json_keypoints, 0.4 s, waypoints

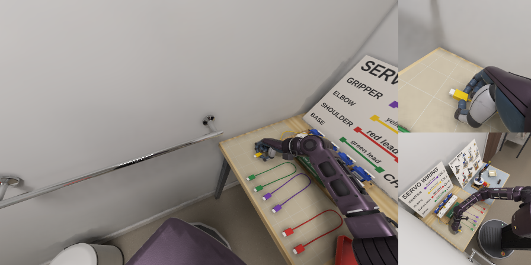R 497 76 818, -31 15 -94, 45 90 0, 4, tips 14 27 91, 15 51 92, 5 37 62, -8 34 56, -18 33 50. Base. Camera 107 50 1345, 46 42 -78, 67 -74 0
{"arm": {"points": [533.8, 58.0, 930.8, 491.2, 65.2, 818.2, 502.0, 87.0, 818.1], "thumb": [14.3, 27.1, 90.7], "index": [14.9, 51.3, 92.0], "middle": [5.4, 36.6, 62.5], "ring": [-8.1, 33.8, 55.5], "little": [-18.2, 33.0, 50.3]}, "base": [0.0, 0.0, 0.000]}

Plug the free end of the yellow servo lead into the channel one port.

{"arm": {"points": [533.9, 57.7, 965.2, 492.2, 66.8, 852.6, 501.1, 84.7, 852.5], "thumb": [15.1, 29.3, 88.4], "index": [15.6, 47.2, 89.6], "middle": [5.4, 36.7, 57.6], "ring": [-8.1, 33.8, 52.1], "little": [-17.2, 33.5, 47.8]}}
